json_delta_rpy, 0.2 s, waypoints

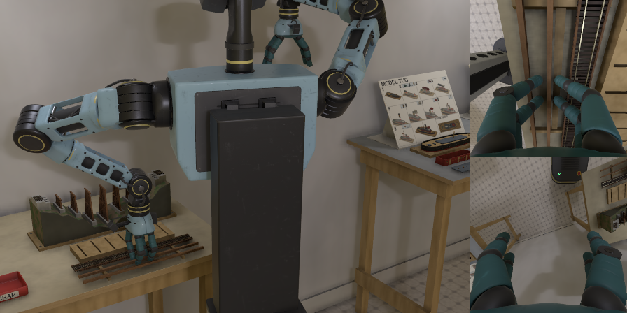R 508 -258 492, 0 0 -100, 0 100 0, 112, tips 19 -66 131, 19 66 131, -19 66 131, -19 -66 131. L 254 231 20, -1 0 -100, 94 33 -1, 17, tips 18 16 131, 19 -17 131, -19 -16 131, -19 16 131. Base. Camera -1327 329 881, 92 -21 -34, -23 -97 0

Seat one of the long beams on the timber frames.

{"right": {"position": {"x": -0.3, "y": 0.3, "z": 0.2}, "rotation": {"roll": 0.0, "pitch": -0.1, "yaw": 0.0}}, "left": {"position": {"x": 0.1, "y": -0.1, "z": -2.0}, "rotation": {"roll": 0.0, "pitch": -0.1, "yaw": 0.0}, "grip": 0.06, "thumb": {"thumb_x": 0.1, "thumb_y": -5.4, "thumb_z": -0.3}, "index": {"index_x": 0.0, "index_y": 5.0, "index_z": 0.0}, "middle": {"middle_x": 0.0, "middle_y": 4.0, "middle_z": 0.0}, "ring": {"ring_x": 0.0, "ring_y": -4.3, "ring_z": -0.2}}, "base": {"forward": 0.0, "left": -0.1, "turn_left": 0.0}}
